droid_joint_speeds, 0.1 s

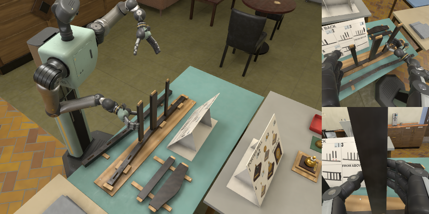R joints -23 -5 -38 119 46 -6 68, 499 -90 240, 97 -17 -16, -17 -99 1, 39, tips 0 -29 144, 23 27 146, 0 27 146, -23 28 146. L joints 75 91 -37 138 -63 28 -158, 422 234 526, 42 -60 -68, -74 -66 13, 126, tips 0 76 145, 23 -74 147, 0 -74 147, -23 -74 147. Torso joints 760. Base. Camera 914 -978 1375, -21 67 -71, 94 33 3

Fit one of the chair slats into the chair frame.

[-0.01, 0.01, 0.03, -0.03, -0.04, 0.01, 0.15, 0.81, 0.000, 0.000, 0.000, 0.000, 0.000, 0.000, 0.000, 0.000, 0.000, 0.000, 0.000, 0.000, 0.00, 0.00, 0.00, 0.00, 0.00, 0.00, 0.00, 0.00, 0.000, 0.000, 0.000, 0.000, 0.000, 0.000, 0.000, 0.000, 0.000, 0.000, 0.000, 0.000, 0.000, 0.000, 0.000, 0.00]
